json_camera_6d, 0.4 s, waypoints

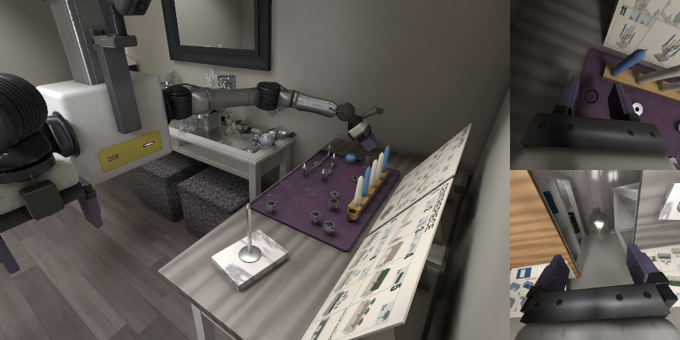R -276 90 389, 2 87 48, 62 -39 68, 94. L 478 -104 1161, 63 77 2, -49 43 -76, 49. Base. Camera 593, -2 -88 -48
{"right": {"position": [-0.276, 0.090, 0.389], "rotation": [-0.786, -0.285, 0.548, 0.618, -0.392, 0.682], "gripper": 0.094}, "left": {"position": [0.478, -0.104, 1.161], "rotation": [0.596, -0.468, -0.653, -0.494, 0.427, -0.757], "gripper": 0.049}, "base": [0.000, 0.000, 0.000]}

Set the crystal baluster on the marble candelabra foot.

{"right": {"position": [-0.276, 0.090, 0.389], "rotation": [-0.786, -0.285, 0.548, 0.618, -0.392, 0.682], "gripper": 0.094}, "left": {"position": [0.479, -0.068, 1.181], "rotation": [0.605, -0.464, -0.647, -0.487, 0.427, -0.762], "gripper": 0.049}, "base": [0.000, 0.000, 0.000]}
